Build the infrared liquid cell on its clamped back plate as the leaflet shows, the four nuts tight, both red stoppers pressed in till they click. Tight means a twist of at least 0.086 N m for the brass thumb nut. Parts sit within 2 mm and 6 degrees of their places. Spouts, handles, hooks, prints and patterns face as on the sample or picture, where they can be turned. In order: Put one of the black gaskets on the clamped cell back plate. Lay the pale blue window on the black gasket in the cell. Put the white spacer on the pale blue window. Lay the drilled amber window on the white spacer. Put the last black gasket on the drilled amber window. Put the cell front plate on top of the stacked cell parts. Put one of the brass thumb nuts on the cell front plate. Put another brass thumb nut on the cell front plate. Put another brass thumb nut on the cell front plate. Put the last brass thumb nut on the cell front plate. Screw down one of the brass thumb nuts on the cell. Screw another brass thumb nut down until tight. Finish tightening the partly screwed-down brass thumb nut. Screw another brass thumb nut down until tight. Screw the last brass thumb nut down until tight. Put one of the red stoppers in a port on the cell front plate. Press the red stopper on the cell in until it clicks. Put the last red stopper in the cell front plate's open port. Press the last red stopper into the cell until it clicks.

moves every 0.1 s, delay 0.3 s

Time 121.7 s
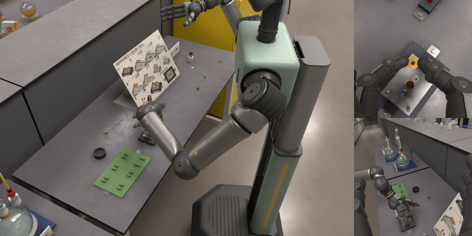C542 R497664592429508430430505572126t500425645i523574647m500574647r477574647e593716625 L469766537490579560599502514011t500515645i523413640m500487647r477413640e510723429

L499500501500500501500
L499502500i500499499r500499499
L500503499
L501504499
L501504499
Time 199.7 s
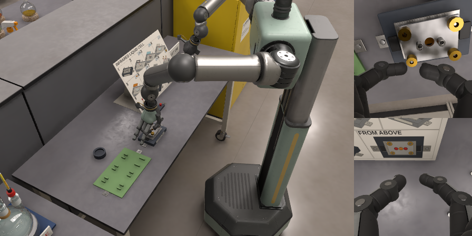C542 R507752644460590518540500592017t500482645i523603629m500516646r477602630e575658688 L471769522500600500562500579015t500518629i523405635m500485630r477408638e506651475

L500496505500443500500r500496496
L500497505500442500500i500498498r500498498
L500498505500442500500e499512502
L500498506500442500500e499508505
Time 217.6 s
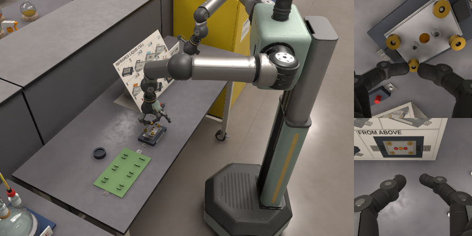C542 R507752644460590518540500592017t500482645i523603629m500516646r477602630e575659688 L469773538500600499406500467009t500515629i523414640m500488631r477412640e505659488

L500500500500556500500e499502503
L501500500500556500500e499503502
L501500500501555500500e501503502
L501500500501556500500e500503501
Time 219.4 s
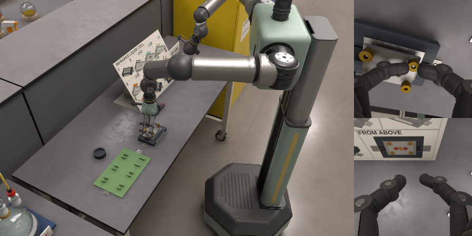C542 R507752644460590518540500592017t500482645i523603629m500516646r477602630e575659688 L469773538500600500526500597009t500515629i523414640m500488631r477413640e505659488

L502498499500447500500m500499500
L501499499499444500500t500502500
L501499499499445500500t500503500i500498499m500497499r500498499
L501500499500445500500i500492495r500493495
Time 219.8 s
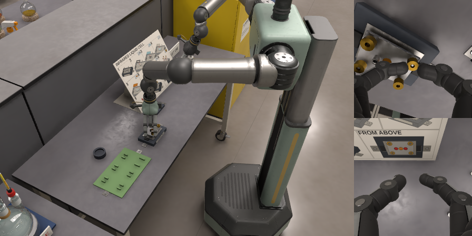C542 R507752644460590518540500592017t500482645i523603629m500516646r477602630e575659688 L469772539500600501489499599011t500515629i523414640m500486631r477413640e505662485

L501500498500445500500i500491494r500489493
L502500498500444500500i500491494m500499500r500489492
L501499499500444500500i500493495r500492494e502512499
L501499499500445500500i500495496r500495496
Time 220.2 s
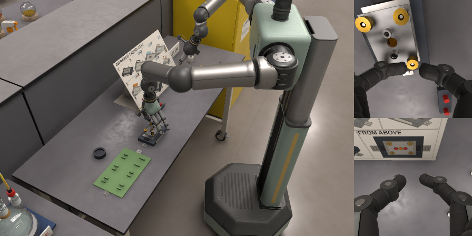C542 R507752644460590518540500592017t500482645i523603629m500516646r477602630e575659688 L469772539500600500419500558015t500517629i523412639m500485630r477411639e505669483

L501499499500444500500i500495497r500497497e501509501
L501500499500445500500e501503501
L501499499500445500500i500497498e500500503
L501499499500445500500e500501503
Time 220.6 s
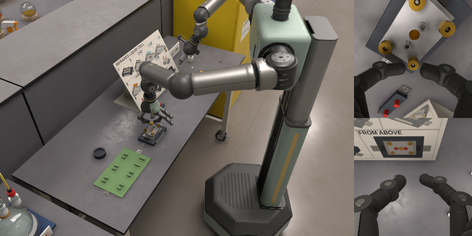C542 R507752644460590518540500592017t500482645i523603629m500516646r477602630e575659688 L469772539500600500402500478016t500518628i523402633m500484630r477399631e506675481

L501499499500444500500i500499499r500498498e500499503
L501499500500444500500
L501499500500444500500r500498498e501502502
L502500499500444500500e500500502
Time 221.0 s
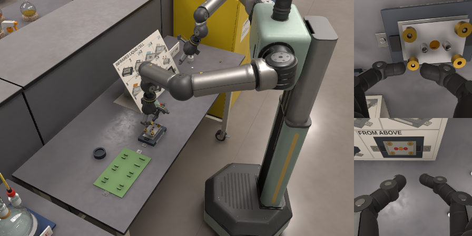C542 R507752644460590518540500592017t500482645i523603629m500516646r477602630e575659688 L469772539500600500450500414017t500518629i523398630m500484630r477402633e506675481

L501498499500445500500e499497503
L501499499501445500500r500497498e499498502
L501500499500445500500e501500501
L501501498500444500500t500499500m500501500r500494494e501505501
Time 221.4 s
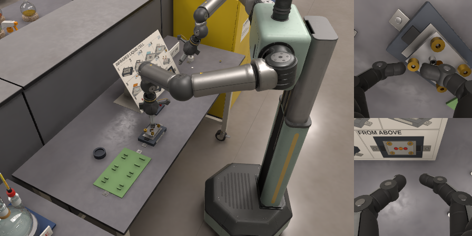C542 R507752644460590518540500592017t500482645i523603629m500516646r477602630e575659688 L469772539500600500541500409017t500518629i523398629m500484630r477404635e506676482

L501501499500445500500t500495500m500505500
L501500499500449500500e502510501
L501500499500469500500m500505500
L501500499500496500500t500497500m500505500
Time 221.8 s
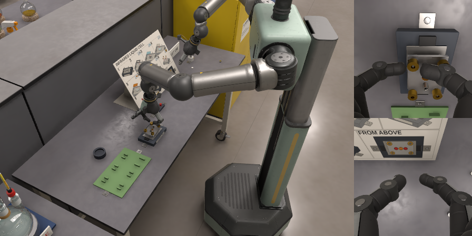C542 R507752644460590518540500592017t500482645i523603629m500516646r477602630e575659688 L469772539500600500591500459016t500518629i523397629m500484630r477401633e506676481

L501500499500524500500t500501500m500502499
L501500499500545500500t500499499i500504504m500504498r500501502
L501500499501555500500i500506505r500503503
L502500499501556500500t500498499i500506505m500504498r500505505e498486503
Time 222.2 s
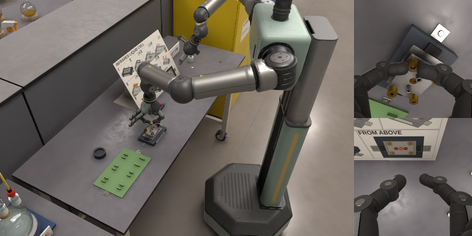C542 R507752644460590518540500592017t500482645i523603629m500516646r477602630e575659688 L468772539500600500600500502009t500514629i523397629m500487631r477398629e507679481

L501500498500555501500i500506505r500506505
L501500498500556501500t500497499i500506505r500506505
L501500499500555500500r500506504
L500500499500556500500i500501501r500505504e499486508
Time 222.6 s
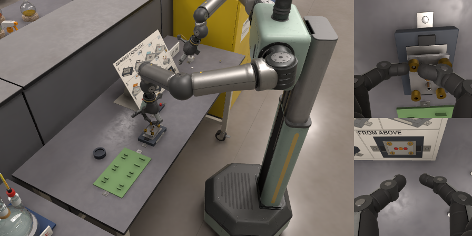C542 R507752644460590518540500592017t500482645i523603629m500516646r477602630e575659688 L469772539500600500576500435009t500515629i523402633m500488630r477400631e506674482

L500499499501556500500r500505503
L500499499501555500500i500499499m500504499r500505503
L500499499500555501500r500502501e499484510
L499499500500555501500r500503502
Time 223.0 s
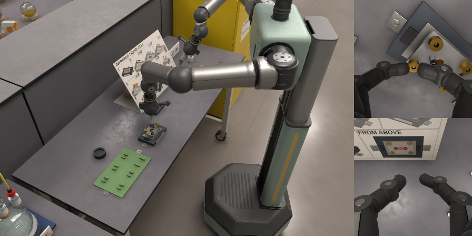C542 R508752644460590518540500592017t500482645i523603629m500516646r477602630e575659688 L469773539500600500491500400009t500515629i523407637m500488630r477407637e505666484

L500500500500555500500
L500500500501556500500e501496506
L500500500501555500500e500501502
L500500500500555501500e500503502
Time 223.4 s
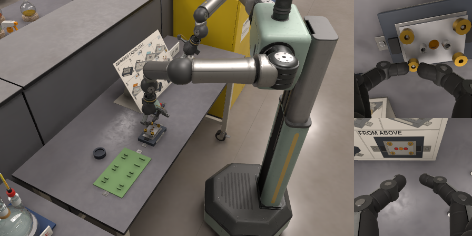C542 R507752644460590518540500592017t500482645i523603629m500516646r477602630e575659688 L469773538500600500427500431009t500514629i523409639m500488631r477410639e505661487

L500500500500555501500e499503502
L500500500500556500500e499502503
Re500502500 L501500500500555500500e500501502
L501500500501555501500e500501500
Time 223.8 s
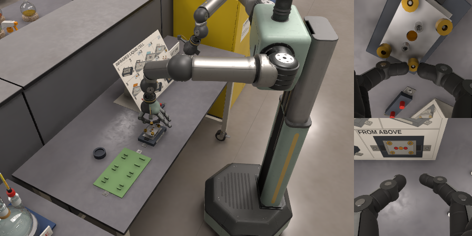C542 R508752644460590518540500592017t500482645i523603629m500516646r477602630e575659688 L469773538500600500400500508009t500514629i523410639m500487631r477413641e505659488

L501500500501555500500e500503501
L501500500500556500500e499503503
L501500500500556501500e501501504
L501500500501552501500e500502500
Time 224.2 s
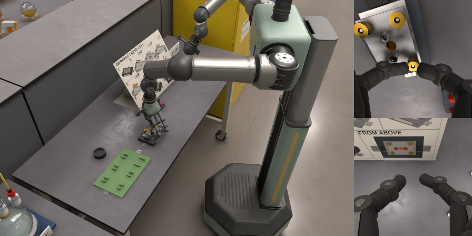C542 R507752644460590518540500592017t500482645i523603629m500516646r477602630e576660688 L469773538500600500439500579009t500514629i523410639m500487631r477413641e505659488

L501500500501533500500
hold
L501500500500502500500
hold
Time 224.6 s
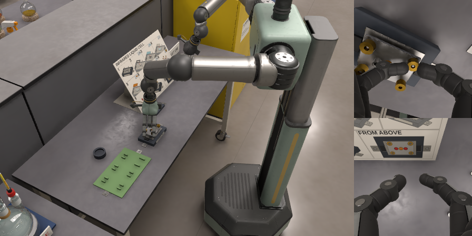C542 R507752644460590518540500592017t500482645i523603629m500516646r477602630e575659688 L469773538500600500515500599009t500514629i523410639m500487631r477413641e505659487

L501499499
hold
hold
hold
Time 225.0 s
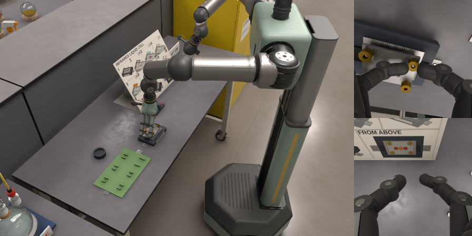C542 R507752644460590518540500592017t500482645i523603629m500516646r477602630e575658688 L469773538500600500526500597009t500514629i523410639m500487631r477413641e505659488

L501499500500498500500m500504498
L501499500500492500500t500499499i500499499m500502499
L501499500500474500500t500501500i500499500m500499500
L501498500500455500500
L502498499500445500500m500499500
L502499498500444500500t500502500i500499500m500499499
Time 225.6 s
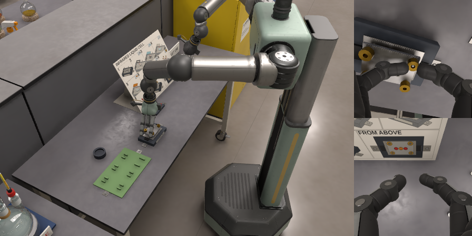C542 R507752644460590518540500592017t500482645i523603629m500516646r477602630e575658688 L469773538500600500521500598009t500514629i523410639m500487631r477413641e505659487

L501499499500445500500t500503500i500498499m500498499r500497498
L500499499500445500500t500503500i500493495r500491494
L501500499500444500500m500498500r500488492
L502500499500445499500r500489492
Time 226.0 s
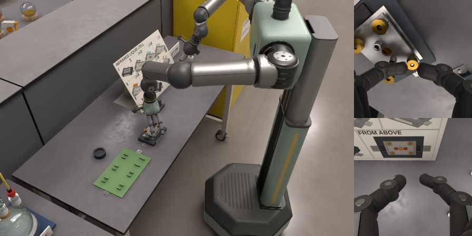C542 R507752644460590518540500592017t500482645i523603629m500516646r477602630e575658688 L469772539500600500449500586011t500515629i523409639m500486631r477413641e505666484

L501500498500444499500t500501500i500495496r500493494
L501499498499445500500i500496496e502510501
L501499499499445500500i500496496r500497497
L501499500500445500500i500496496r500496496e500503503
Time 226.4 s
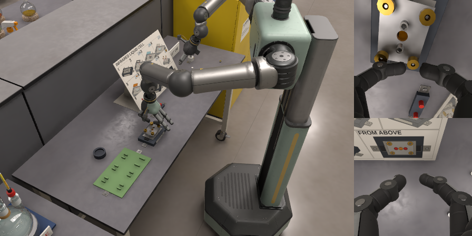C542 R507752644460590518540500592017t500482645i523603629m500516646r477602630e575658688 L469772539500600500402500520016t500517629i523403634m500484630r477402633e506673482

L501499499500445500500i500496496r500496496e499499504
L501499499500445500500i500496496r500497498e500499502
L501499500500444500500e500499503
L501499499500444500500r500496497
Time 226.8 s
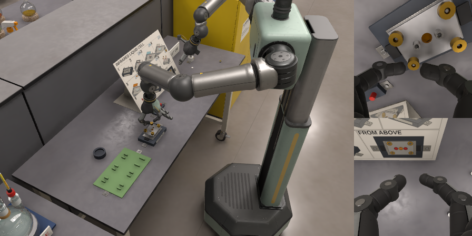C542 R507752644460590518540500592017t500482645i523603629m500516646r477602630e575658688 L469772539500600500419500441017t500518629i523402633m500483630r477401632e507676481

L501498499500445500500r500498498e500501502
L501500498500444500500e500500502
L501499499500444500500i500496496e500499502
L502499499500445500500r500498498e499497503
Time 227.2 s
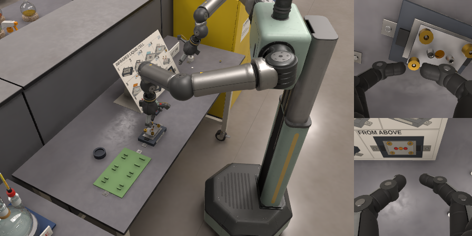C542 R507752644460590518540500592017t500482645i523603629m500516646r477602630e575658688 L468772539500600500489500401017t500518629i523403634m500483630r477398630e507676481

L501500499500445500500
L501500500500445500500t500498500i500495495m500502500r500498498e501505503
L501501498500445500500t500495500m500505500
L501501499500448500500e502508501
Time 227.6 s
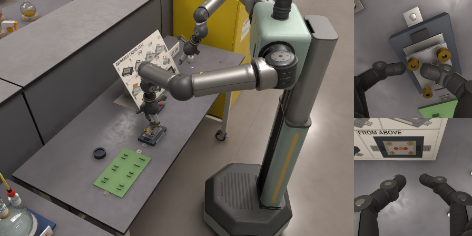C542 R507752644460590518540500592017t500482645i523603629m500516646r477602630e575658688 L469772539500600500567500425017t500518629i523403634m500483630r477400631e506675481

L502501499500469500500t500496500m500505500
L501499499500493500500t500497500m500499500
L501500499500513500500t500499498m500505497
L501500499500525500500t500499498i500497497r500499499
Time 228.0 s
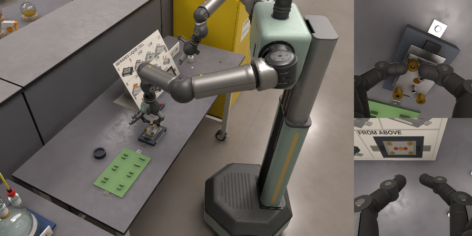C542 R507752644460590518540500592017t500482645i523603629m500516646r477602630e575658688 L468773539500600500600500496010t500515629i523402634m500487630r477400632e507679481

L501500499500529500500t500498498i500498498m500506497
L501499499500529500500r500501500
L501499499501530500500i500498498
L501500499501530501500t500496498i500498498m500506497
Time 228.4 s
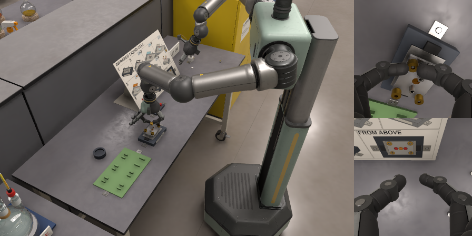C542 R507752644460590518540500592017t500482645i523603629m500516646r477602630e575658688 L468773539500600500599500486009t500514628i523403634m500487630r477401632e507678482

L501500498500529501500i500498498m500507497r500498499
L501500498500529500500t500495497m500508496e498490505
L500500499500529500500
L500500499501527501500t500494497i500497498m500510496r500500499
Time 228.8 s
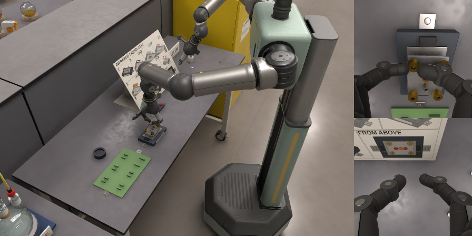C542 R507752644460590518540500592017t500482645i523603629m500516646r477602630e575658688 L469772539500600500583500445009t500514629i523405636m500488630r477405636e506675482

L500500499501517501500m500510495r500502501
L500500498500506500500t500493496i500498498m500511495r500504503
Lt500492496i500499499m500512494r500506504
hold
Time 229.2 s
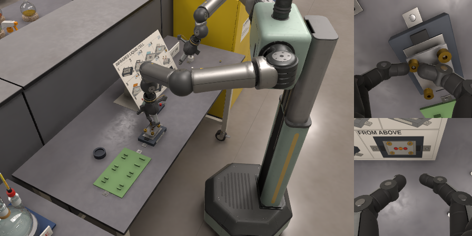C542 R508752644460590518540500592017t500482645i523603629m500516646r477602630e575658688 L469773539500600500550500414009t500515629i523406637m500488630r477404634e506671483

L500500499500501500500t500491495i500504502m500513493r500505503
L500500499500508500500i500504503m500514492r500504502
L500500499501516500500t500490494i500505503r500504502
L500500499501519501500i500506504m500515491r500503502
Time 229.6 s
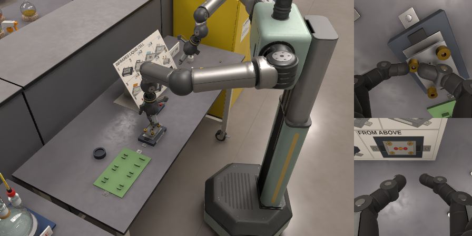C542 R507752644460590518540500592017t500482645i523603629m500516646r477602630e575658688 L469773539500600500548500412009t500515629i523405636m500488630r477409638e506671483

L500500499500520501500
L500499499500520500500t500489493i500505503m500517490r500502502
L499499499500520500500
L499499499500520500500t500488493i500503501m500518489r500503502
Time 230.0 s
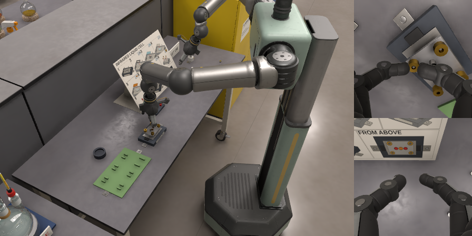C542 R507752644460590518540500592017t500482645i523603629m500516646r477602630e575658688 L469773539500600500530500405008t500514629i523411639m500488630r477413640e506670483

L499499499501520501500
L499499499501520501500t500487492i500503501m500519488
L499499499500519500500t500486491i500503502m500520487r500502501e499494507
L499499500500512500500
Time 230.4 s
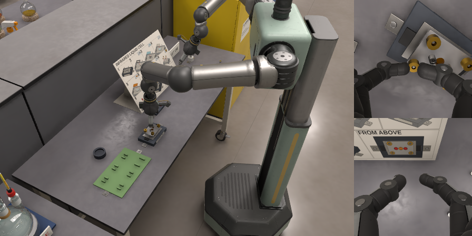C542 R507752644460590518540500592017t500482645i523603629m500516646r477602630e575658688 L469773539500600500500500400008t500515629i523415642m500488630r477415642e505668484

Lt500486490i500503502m500522485r500503501
hold
Li500502501r500503501
L501499499500500500500i500502501r500503501
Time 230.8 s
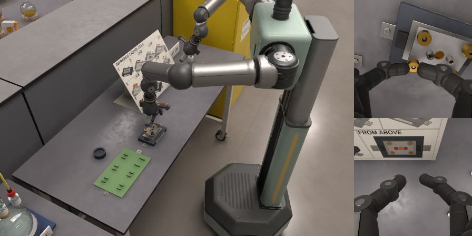C542 R507752644460590518540500592017t500482645i523603629m500516646r477602630e575659688 L469773539500600500475500403008t500514629i523418643m500488631r477417643e505666485

hold
hold
hold
L500499500500499500500t500488492m500519488
L499499500500498500500t500495497m500509496
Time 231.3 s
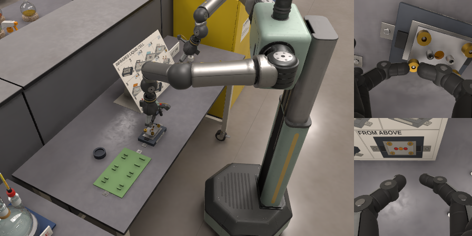C542 R507752644460590518540500592017t500482645i523603629m500516646r477602630e575659688 L469773539500600500474500403008t500514629i523421645m500488631r477422645e505666485

L499497500501497501500t500501500m500500501
L499495500501497501500m500499500
L499492499500495500500t500501500
L501489497500491500500t500502500i500497498m500497500r500497499
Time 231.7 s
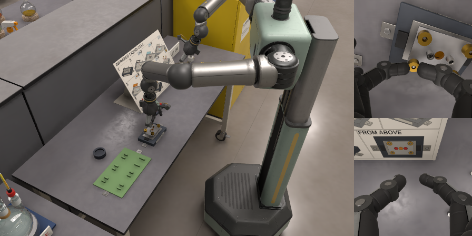C542 R508752644460590518540500592017t500482645i523603629m500516646r477602630e575659688 L469772539500600500477500403008t500515630i523421645m500489631r477422645e505666484

L502489494500479500500t500504500i500487492m500495500r500488494
L503490489500466500500t500503500i500485491m500496500r500486492
L504493485500457500500i500484490r500486492
L503496482500451500500i500487491r500487491e502507483
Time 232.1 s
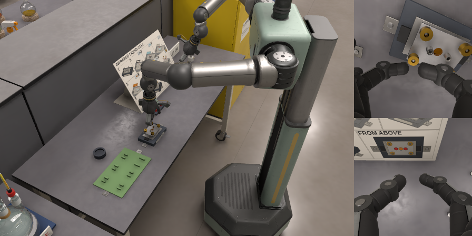C542 R507752644460590518540500592017t500482645i523603629m500516646r477602630e575659688 L468769538500600500489500401011t500516629i523420644m500487631r477420644e505665483

L503498482500448499500i500491493r500489492e503503484
L503499482500448499500i500494495e503501485
L503500482500448500500e502505486
L503501482500449500500r500497497
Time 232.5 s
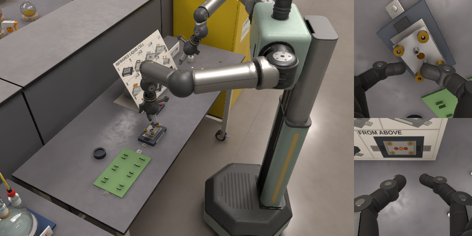C542 R507752644460590518540500592017t500482645i523603629m500516646r477602630e575658688 L469767532500600500553500415017t500518629i523402633m500484631r477402634e506667476

L504503483500454500500i500499499
L503504486500462500500
L502505491500472500500r500497497
L502506495500483500500
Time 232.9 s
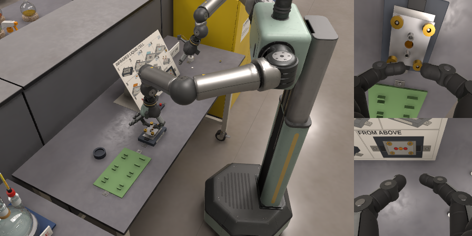C542 R507752644460590518540500592017t500482645i523603629m500516646r477602630e575659688 L470767525500600500597500476017t500518629i523398630m500484631r477399631e508669468

L501504497500492500500
hold
hold
hold
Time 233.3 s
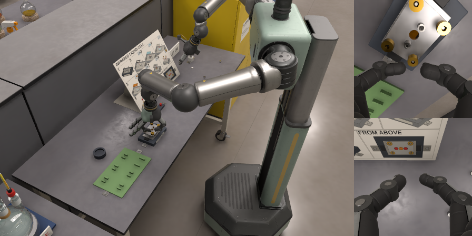C542 R507752644460590518540500592017t500482645i523603629m500516646r477602630e575659688 L471770521500600500599500513017t500518629i523398629m500484631r477400631e509674464

L501501499
L501504499
L501505499
L501504499t500498500m500502500r500498498
L501503500t500495500m500505500
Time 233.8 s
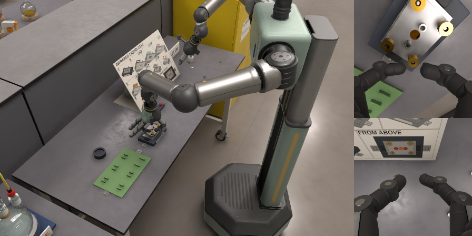C542 R507752644460590518540500592017t500482645i523603629m500516646r477602630e575659688 L471770521500600500599500513017t500518629i523398629m500484631r477400631e509674464

L501502500500501500500m500505500
L501500499500503500500t500495500m500505500r500497497
L501499499500507500500t500496500e498495504
L501499499500525500500t500500499m500503498r500497497
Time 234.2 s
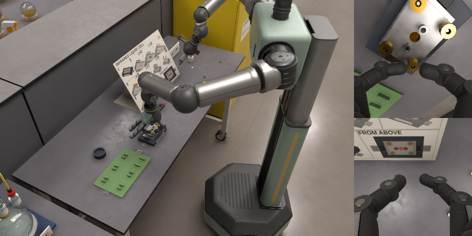C542 R507752644460590518540500592017t500482645i523603629m500516646r477602630e575659688 L471772521500600500599500513012t500516629i523398629m500486631r477401632e509676464

L501500499500544500500t500499498i500504504m500505497r500500499
L501500498500554500500i500506505r500502501
L501500499500556500500t500497498i500506505m500505498r500503502e498485505
L501500499501556500500i500506505r500501501
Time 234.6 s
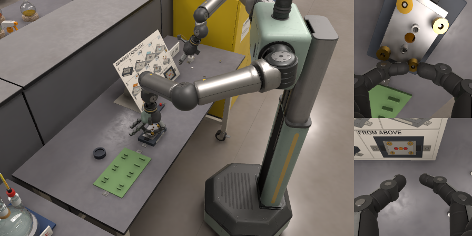C542 R507752644460590518540500592017t500482645i523603629m500516646r477602630e575658688 L471772521500600500599500486009t500514630i523398629m500488631r477401633e509674465

L501499499501556500500i500506505r500499500
L501499499500556500500i500506504
L501500499500556501500i500502501e497485509
L500500499500556501500r500501501
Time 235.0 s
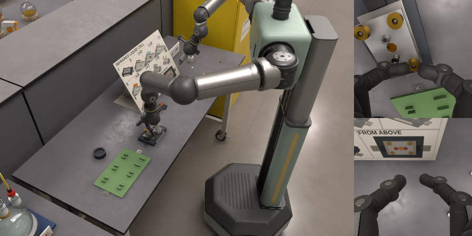C542 R507752644460590518540500592017t500482645i523603629m500516646r477602630e575659688 L471772521500600500548500412009t500515629i523405635m500488631r477407637e508667467

L500499499500556500500i500502501r500503502
L500499499500556500500i500505503r500503502
L500499499501556500500r500501500
L500499499500556500500i500504502r500501501e498493505
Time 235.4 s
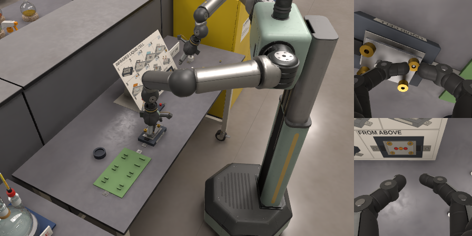C542 R508752644460590518540500592017t500482645i523603629m500516646r477602630e575658688 L471773521500600500476500403009t500515629i523408637m500488631r477406637e507662469

L501500498500553500500r500502501
L501500498500533500500
Lm500506497r500500499e500503502
L500500498r500501501
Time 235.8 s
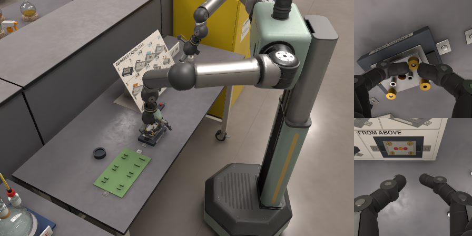C542 R507752644460590518540500592017t500482645i523603629m500516646r477602630e575658688 L471772521500600500412500452009t500515629i523413640m500488631r477408638e506657472

Lr500503501
L500500498500500500500t500496498i500499499m500509496r500502501
L500500498500502500500t500491495i500498499m500517490r500501500
L501500498500505501500t500488493i500499500m500520487r500499500
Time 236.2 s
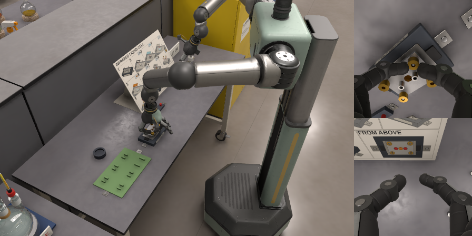C542 R507752644460590518540500592017t500482645i523603629m500516646r477602630e575658688 L471772521500600500405500470009t500514629i523414641m500487631r477410639e506657472

L501500498500513501500i500501501m500521486r500501501e500504498
L501500498500520500500t500488492m500522485r500502501
L501500498500524500500t500487492i500503501r500503501
L500500498500525500500t500487491i500502501m500523484r500503501e499502500
